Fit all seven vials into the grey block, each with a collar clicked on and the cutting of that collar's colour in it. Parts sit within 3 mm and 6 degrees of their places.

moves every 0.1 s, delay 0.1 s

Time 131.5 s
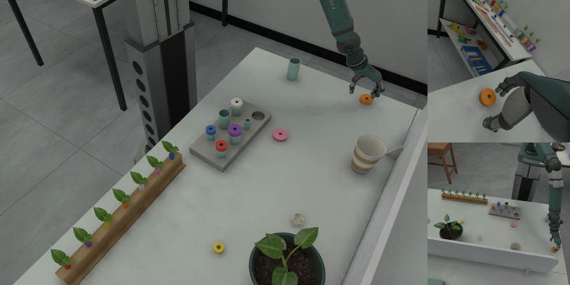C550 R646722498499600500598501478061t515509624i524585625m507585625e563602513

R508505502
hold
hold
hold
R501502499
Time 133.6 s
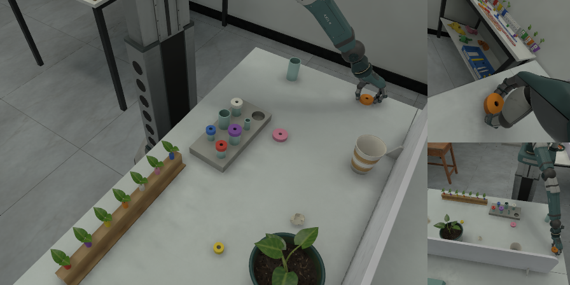C550 R651731499500600500598500479046t515516624i524576625m507577625e558620515

Rt500502500i499499500m499500500
Rt501507499i499497499m499499499
R500499500t501510499
R499492499i500496500m500497500
R496484498i500495500
R482478495500501500500t500507499m500496499
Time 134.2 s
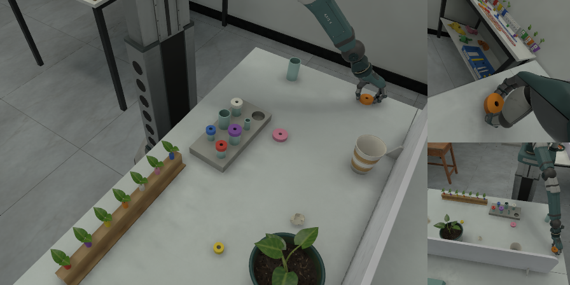C550 R651730499500600500598500479044t515517624i524576625m506576625e559617515

R468477491500503500500
R456479488500504500500m500496499
R448484487500504500500
R445488486500505499500
R444491485500506499500
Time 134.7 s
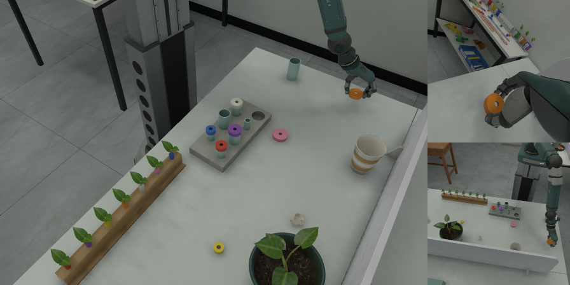C550 R634719494501600500597499474044t515517624i524575626m506575625e563590509

R444493484500506500500
R445493484499506500500
R445493484499507499500
R445493485499508499500
R444492484499508499500
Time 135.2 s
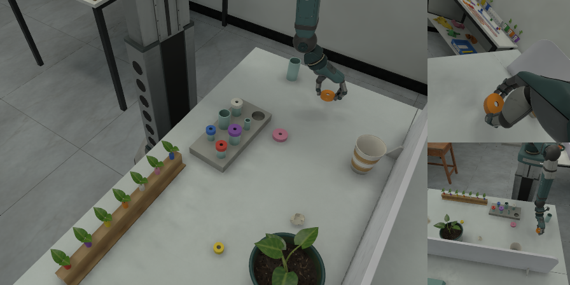C550 R605714487504600499593496463044t515517624i524575626m506575625e559576500

R445492484499509499500
R445493484499509498500
R445493484499510498500
R445493484499511499500
R445492484499512499500
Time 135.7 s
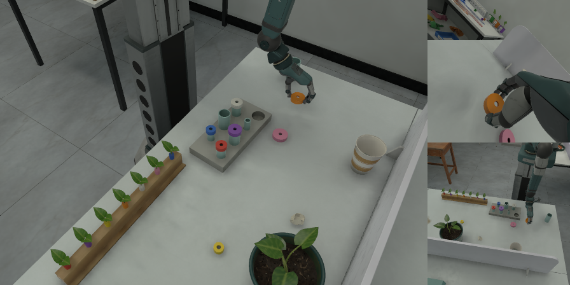C550 R576710479507600496585492448044t515517624i524575626m506575625e553572488

R445492484499513499500
R444493485499514499500
R444493485499514499500
R444493484498515499500
R444493484499517500500
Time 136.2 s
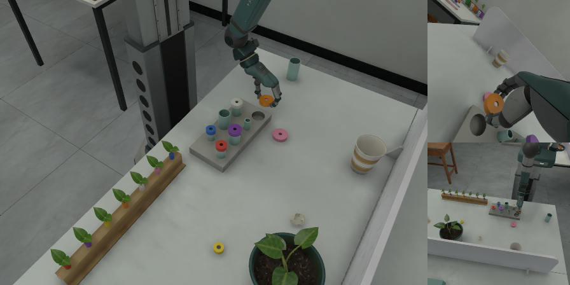C550 R547706471508599493570489430044t515517624i524575626m506575625e540573472

R445494485499518500500
R449495485499517500500
R454497487499516500500
R465500490500512500500
R476503494500508501500t499508499
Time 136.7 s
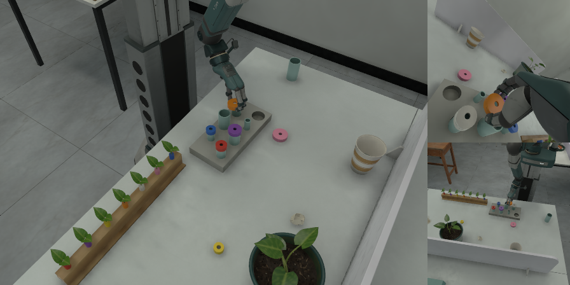C550 R520703464506599489545487412044t515517624i524575626m506575625e519576456

R488503496500504501500
hold
hold
hold
R499505500
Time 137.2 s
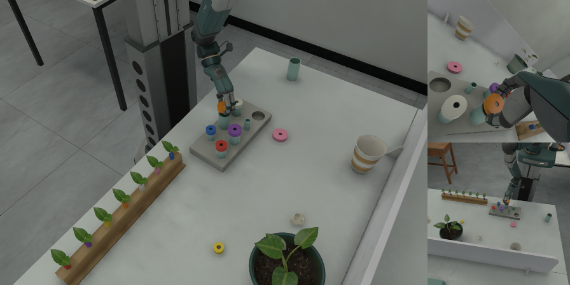C550 R514704462505599488538488408043t514517624i524575626m506576625e513578453

R498510501
R499511501
R500508500
R501505498501500500500
R501503497502501501500
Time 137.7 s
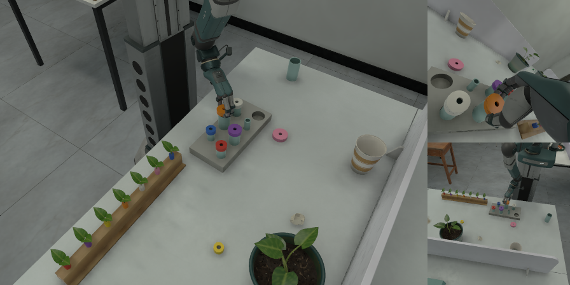C550 R513708462504599488538488408043t514517624i524575626m506576625e513582453

R501502496505500502500
R501503497507500503500
R501504499507500503500t502508499m501497499
R500505500506500502500t501506499i499497499
Rt500502500i500499500m500499500
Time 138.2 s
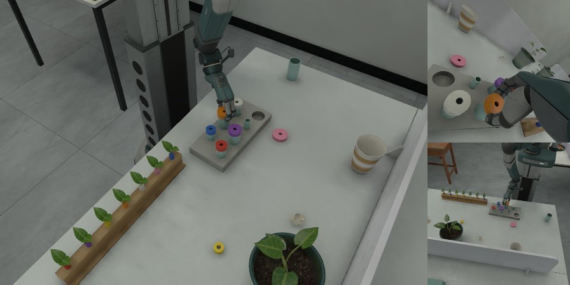C550 R514710461500600498538498408044t514517624i524575626m507576625e513578453

Rt499499500i500501500m499501500
Rt499497500i500503500m499503500
Rt500495500i500505500m500505500
Rt501495500i500507500m500505500
Rt501498500i500504500
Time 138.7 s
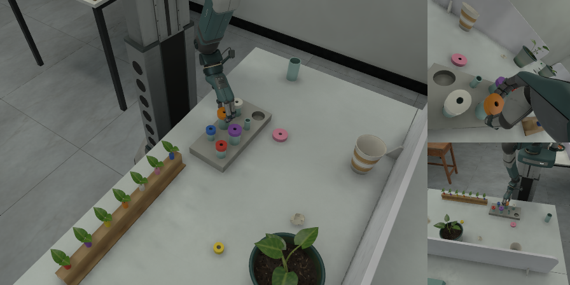C550 R514710461500600500538500408051t514513624i524579626m506579625e513577453

hold
R500499500
R500495500t501500500
R499489501
R499487501
R499487501
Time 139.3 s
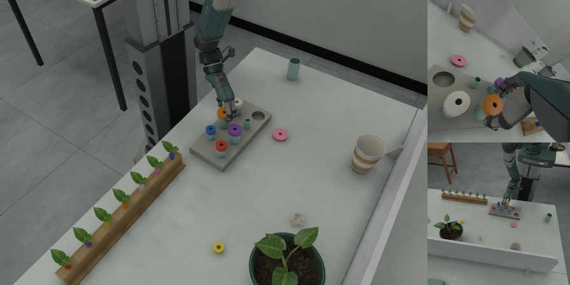C550 R514708461500600500538500408055t515512624i524582626m506582625e513575453

hold
R500497500
hold
Rt500512500i500488500m500488500
hold
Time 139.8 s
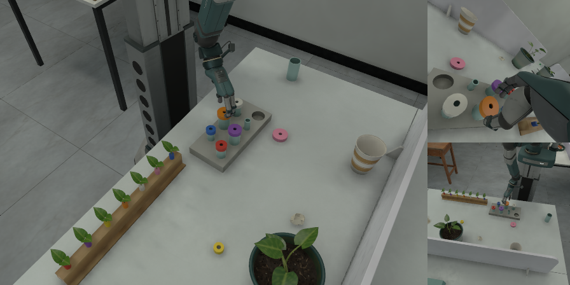C550 R513705461500600500538500408056t515511624i524582626m506582625e512571454

Rt500512500i500488500m500488500
Rt500508500i500493500
Rt500503500m500496500
Rt500503500
Ri499497499
